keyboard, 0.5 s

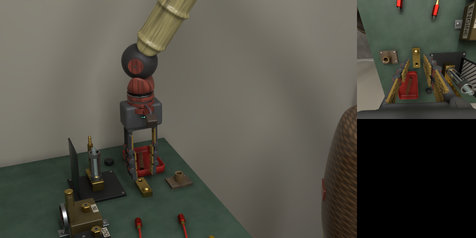R -82 588 988, 1 100 0, -92 1 -39, 41. Camera 654, 1 42 91, 100 -1 0

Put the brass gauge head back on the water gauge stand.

> f30 w1 x22
